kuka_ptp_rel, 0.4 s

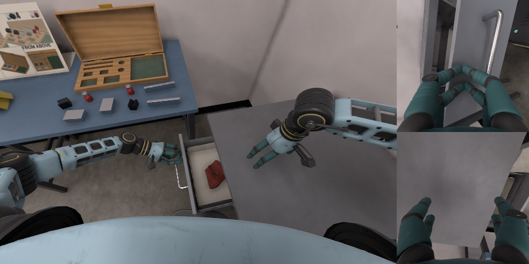R joints 90 70 -101 136 -98 83 131, 337 -220 322, 0 0 -100, -43 90 0, 112, tips 19 -64 131, 19 64 131, -19 64 131, -19 -64 131. L joints 37 53 -82 87 140 -42 -93, 378 101 149, -2 -87 -49, -29 48 -83, 0, tips 19 5 131, 19 -8 130, -19 -3 128, -19 9 131. Torso joints 722. Base. Head 3 58. Camera 121 4 788, 52 3 -85, 5 -100 0

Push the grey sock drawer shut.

R: PTP_REL {A1 0.06, A2 0.04, A3 0.04, A4 0.07, A5 0.07, A6 0.06, A7 0.01}
R: GRIP(111.7)
L: PTP_REL {A1 2.16, A2 -5.20, A3 -1.58, A4 -1.32, A5 -2.59, A6 2.90, A7 4.36}
